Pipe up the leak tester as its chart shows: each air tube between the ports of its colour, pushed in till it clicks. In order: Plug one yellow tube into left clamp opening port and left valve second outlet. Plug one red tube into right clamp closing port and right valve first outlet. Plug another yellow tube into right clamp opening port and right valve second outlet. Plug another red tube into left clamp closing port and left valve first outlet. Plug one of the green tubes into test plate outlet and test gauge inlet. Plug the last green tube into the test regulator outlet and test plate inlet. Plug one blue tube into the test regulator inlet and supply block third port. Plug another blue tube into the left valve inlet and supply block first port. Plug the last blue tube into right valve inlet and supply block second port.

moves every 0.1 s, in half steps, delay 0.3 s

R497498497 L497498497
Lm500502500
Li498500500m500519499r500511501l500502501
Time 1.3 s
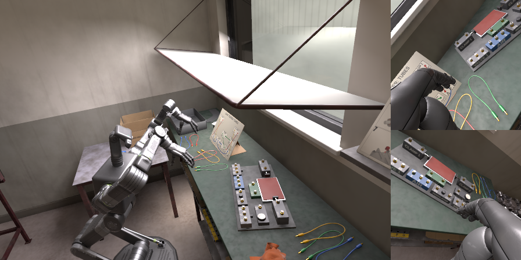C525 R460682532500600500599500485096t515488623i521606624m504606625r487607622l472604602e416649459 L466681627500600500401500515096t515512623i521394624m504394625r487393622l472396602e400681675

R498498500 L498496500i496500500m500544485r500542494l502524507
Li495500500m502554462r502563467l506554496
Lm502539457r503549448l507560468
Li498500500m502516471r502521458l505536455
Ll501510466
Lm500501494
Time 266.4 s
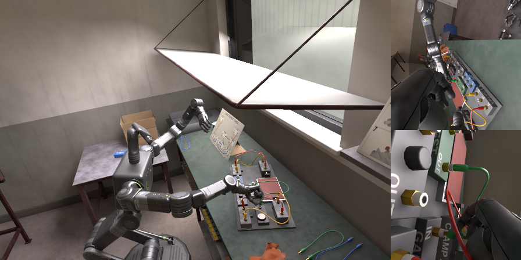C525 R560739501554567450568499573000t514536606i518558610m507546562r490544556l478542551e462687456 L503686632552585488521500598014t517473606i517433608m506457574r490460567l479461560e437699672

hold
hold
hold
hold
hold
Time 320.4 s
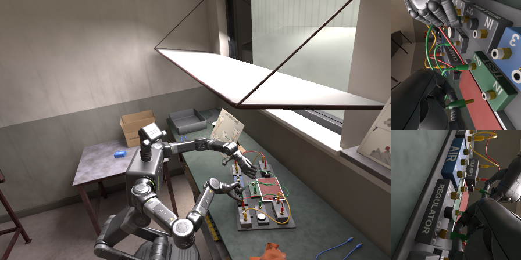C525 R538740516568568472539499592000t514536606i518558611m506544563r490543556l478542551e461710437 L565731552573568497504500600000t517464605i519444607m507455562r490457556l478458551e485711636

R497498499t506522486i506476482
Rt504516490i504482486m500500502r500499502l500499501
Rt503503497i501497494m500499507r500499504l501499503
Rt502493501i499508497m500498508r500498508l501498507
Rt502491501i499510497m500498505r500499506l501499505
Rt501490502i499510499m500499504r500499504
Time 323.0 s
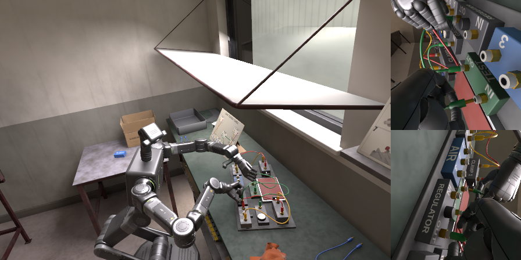C525 R538739515567568471540500592014t517527607i517567607m506544574r489540566l478539560e462709437 L565736551573568497504500600000t517465605i519444607m507455562r490457556l478458551e484713636

L502510499e501498494
L500510500
L493504504
Rr501500500 L490502506
L486502508
L486504508
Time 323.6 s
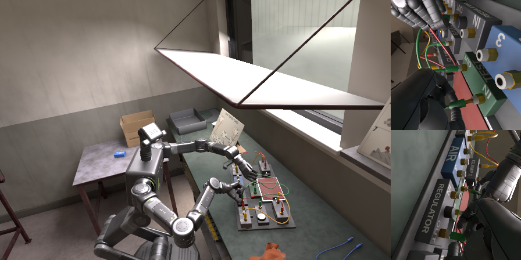C525 R538739515567568471540500592014t517527607i517567607m506544574r490541566l478539560e462708437 L565738551573568497504500600000t517465605i519444607m507455562r490457556l478458551e484713636

Rr500499500 L486506508t504479487
L486506508
Rr499499501
hold
hold
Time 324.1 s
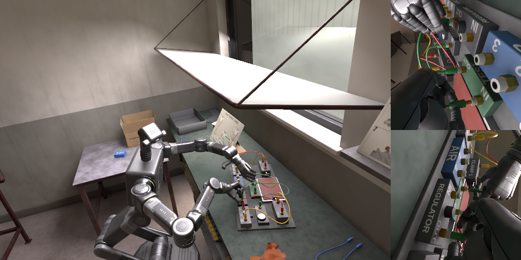C525 R538739515567568471540500592014t517527607i517567607m506544574r491540565l478539560e462708437 L563738551574567496505500600000t517465606i519444608m507455562r490457556l478458551e484714638

Rr500501501 L494504506
hold
L494510509
L494518509
L494528509
L494536509
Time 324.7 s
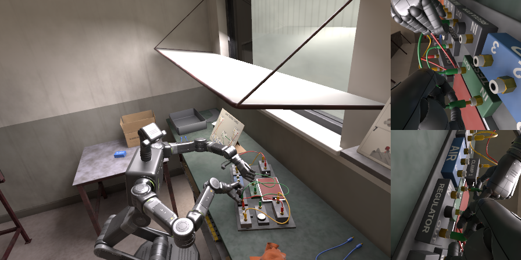C525 R538739515567568471540500592014t517527607i517567607m506544574r490540566l478539560e462708437 L563738552574567496505501600000t517464606i518443608m507455562r490457556l478458551e483714638

L495538510
L495544510
L496542509
Rr500500499 L500538507i505522484
hold
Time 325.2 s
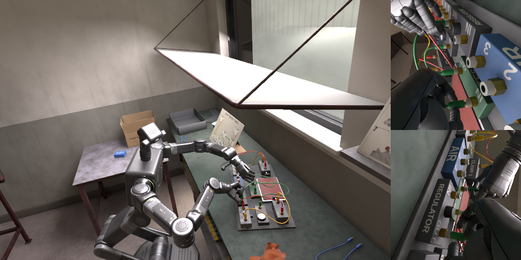C525 R537739515567568471540500592014t517527607i517567607m506544574r490540566l478539560e462708437 L562740552575566495505502600000t514464605i518443608m507455562r490457556l478458551e482716639

hold
hold
Rr500500501
L497522507
L497510502
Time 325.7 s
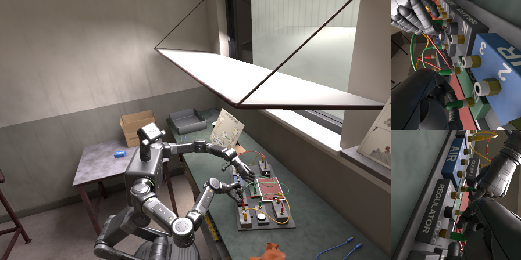C525 R538739515567568471540500592014t517527607i517567607m506544574r490540565l478539560e462709438 L562741552574567495505502600000t514464605i518443608m507455562r490457556l478458551e483717639

L498500501
L497496499
L496496500
L497500502
Lt504481489i504519486m500500501l500500501
Lt503492495i502508493m500501505r500502504l500500503
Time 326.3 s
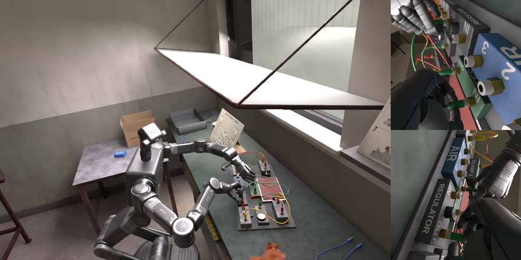C525 R538740515567568471539500592014t517527607i517567607m506544574r490540566l478539560e462708437 L563741552573568496504500600000t516464605i519443608m507455562r490457556l478458551e483716638

Lt502504500i499495498m500503508r500503508l501502506
Lt502508502i499490499m500501507r500501506
L496502500t501509503i498490500m500500508r500500504
Lt500506501m499499508r500500504l500500502
Li500499501m499499507r500500504
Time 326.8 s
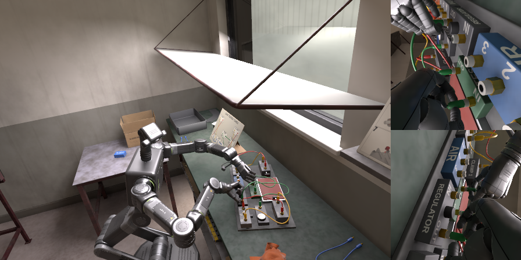C525 R538739515567568471540500592014t517527607i517567607m506544574r490540566l478539560e462708437 L563741552573568497504500600003t517466605i518440607m507457568r490460561l478460555e483716638

L500502500t500500499m499498505r500500505l500500502
Li500501500m500498504
Rr500501501
Ll501501501
Lm500499502
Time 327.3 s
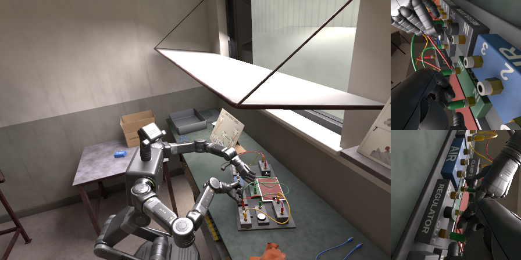C525 R538739516567568471540500592014t517527607i517567607m506544574r490540566l478539560e462708437 L562741552574568497504500600014t517474607i517432608m506457575r490460566l478460558e483716638

Lr501500500
R497498499 L497500499
R486490500 L486494500m500499501r500500499
R473478498 L473482502
R453464496r500499500 L454466505
R436454495r500499499 L440450509500500500500m500500499r500500499
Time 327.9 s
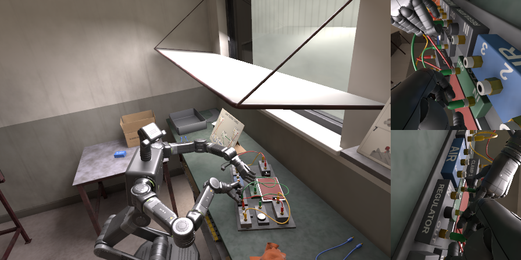C525 R537739515567568471540500592014t517527607i517567607m506544574r490541567l478539560e461708437 L561741552573568496504500600014t517473606i517433608m506456576r491460567l479461560e483716639

R419442494 L420440512497498507500m500501498e487472539
R410432488501502502500 L413432516491494515500e485468540
R421434464505516508500 L420436519483486529500e486472535
R443440439510534515500 L432440523476480541500e486478527
R474456410515548521500 L451452538473478547500e482484532
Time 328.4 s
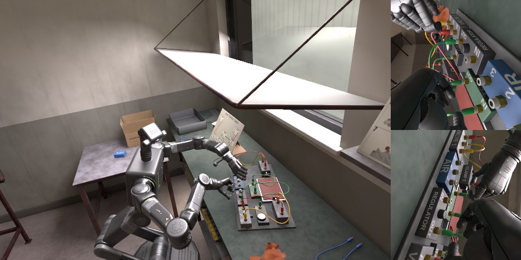C525 R521727514567568471540499592014t517527607i517567608m506544574r490540566l478539560e456703432 L546729554571571496503503600013t517473606i517433608m506457575r490460566l479461560e479711647

R502470393520552521500 L465458553472476550500
R519480387521554518500 L477464566475474551500
R524482391519556516500e464492480 L485462571479472549500
R522484399518556514500e476492489 L493460572482470547500
R521488405517556513500e483492492 L495456571486466546500
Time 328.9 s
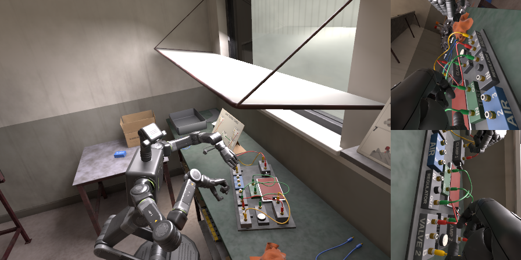C525 R515718492544581461570496571014t517527607i517567608m506544574r490540566l478539560e445698424 L533718564541591489479521596013t517473606i517433608m506457574r490460566l479461560e475707656

R521488409515554509500 L498452569492462545500
R522488411516554507500 L503450569498460542500
R523486412516556507500 L502448572502454537500
R521488416515556505500 L500454575506452532500
R520488419514558503500 L494462581509448525500
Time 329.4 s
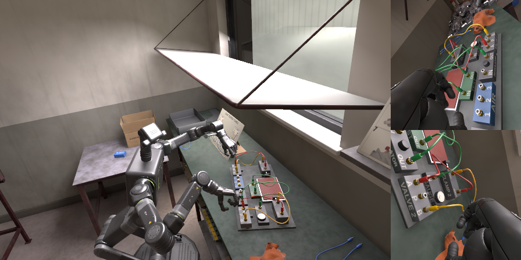C525 R520715467516590461595496530014t517527607i517567608m506544574r490540566l478539560e440696422 L531708582507599486444515581013t517473606i517433608m506457574r490460566l479461560e471700661

R521488421514558500500 L491470584513446520500e477460519
R521486421513558499500 L487476586516446514500e469466526
R521486421512556497500e518490510 L483480586516444507500
R520488422510556496500e515488509 L482486589517444501500
R519484417510558494500 L479486591517444497500
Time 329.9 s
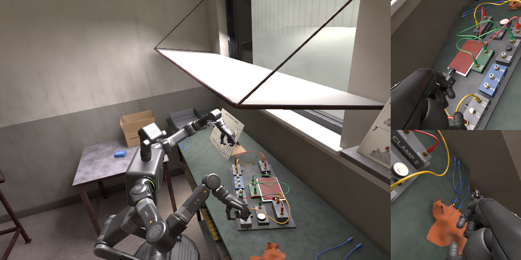C525 R525713447496596471598498480014t517527607i517567608m506544574r490540566l478539560e442695423 L529699602491599493413496549013t517473606i517433608m506457574r490460566l479461560e465690666

R515488415509558492500 L478490589516450495500
R512490413509558492500 L479494584512454493500
R508490410508556490500 L482492573509464492500
R504490408508556490500 L484494562507470493500
R500488408507552489500 L486496549506478494500
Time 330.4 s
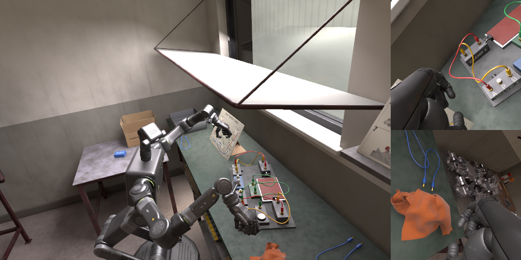C525 R529711429490598483580498440014t517527607i517567608m506544574r490540566l478539560e445694425 L525697622494600501401494508013t517473606i517433608m506457574r490460566l479461560e457687672

R497490415505546490500 L488498533504486495500
R495492423504536491500 L493498519
R494494433504530491500
R493494450502522492500 L498498501500500500500
R493494466501514494500
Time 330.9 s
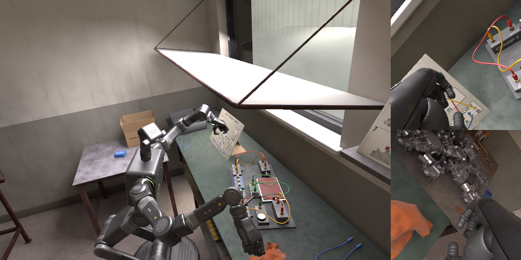C525 R530709405493600495544499410014t517527607i517567608m506544574r490540566l478539560e449692427 L522696635499600505401500487013t517473606i517433608m506457574r490460566l479461560e450688677

R496496482499508498500
hold
hold
hold
B501499504
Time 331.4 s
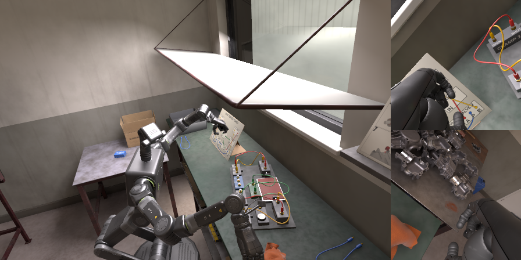C525 R529708397496600497533499405014t517527607i517567608m506544574r490540566l478539560e449692428 L522696635499600505401500487013t517473606i517433608m506457574r490460566l479461560e450688677

B505498517
B511496535
B516494552
B519492562
R501498502 B520492564
B518492560
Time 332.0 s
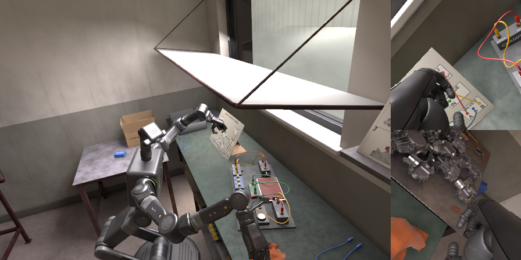C525 R541708405497600497539498408014t517527607i517567608m506544574r490540566l478539560e465692432 L519696642499600505402500481013t517473606i517433608m506457574r490460566l479461560e442688680

B515494550
B510496535
B505498517
hold
hold
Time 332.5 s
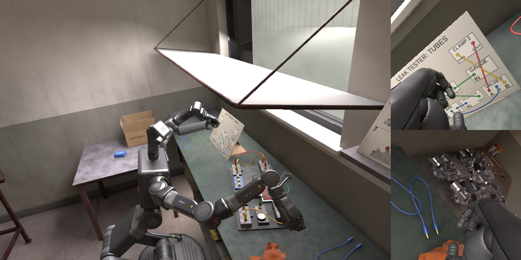C525 R579709436497600496557499418014t517527607i517567608m506544574r490540566l478539560e495692445 L507696663498600505408500461013t517473606i517433608m506457574r490460566l479461560e425688685

hold
hold
hold
hold
hold
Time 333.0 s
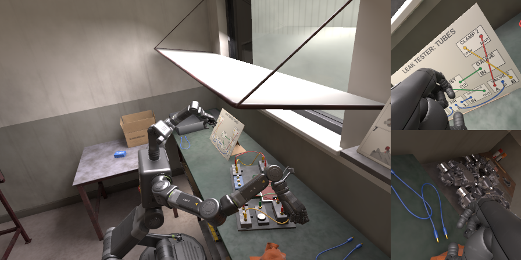C525 R581708439497600496558498419014t517527607i517567608m506544574r490540566l478539560e496692446 L506696665498600505409500459013t517473606i517433608m506457574r490460566l479461560e424688685

hold
R495510497
R493526496502504499500
R489546491505510497500
R488560487509518495500
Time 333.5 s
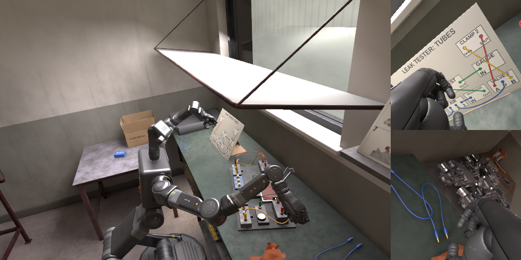C525 R581708439497600496559498419014t517527607i517567608m506544574r490540566l478539560e496692445 L506696665498600505409500459013t517473606i517433608m506457574r490460566l479461560e424688685

R490576480512528492500
R495582474514536492500
R501578466512542491500
R505570457508546492500
R500558454502546493500
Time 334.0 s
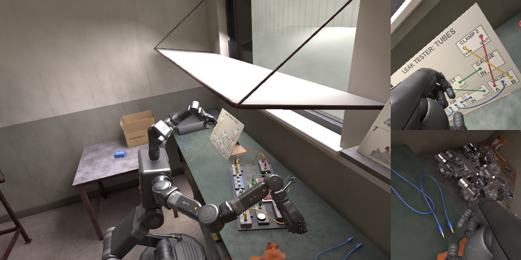C525 R579723436501600503546502411014t517527607i517567608m506544574r490540566l478539560e493699441 L506696665498600504409500459013t517473606i517433608m506457574r490460566l479461560e424688685

R492548456497540495500
R489544468493532496500e503510503
R490546480493524496500
R494538491495516497500
R497528497496508499500
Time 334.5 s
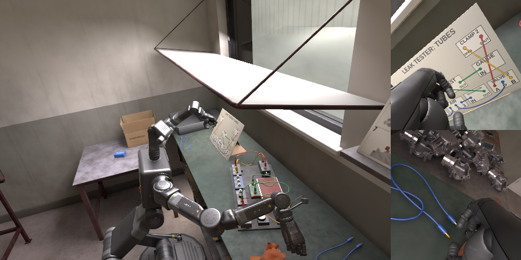C525 R580738427508600506514504401014t517527607i517567608m506544574r490540566l478539560e494704443 L506696665498600504409500459013t517473606i517433608m506457574r490460566l479461560e424688685

R498512501
hold
hold
hold
R498498501
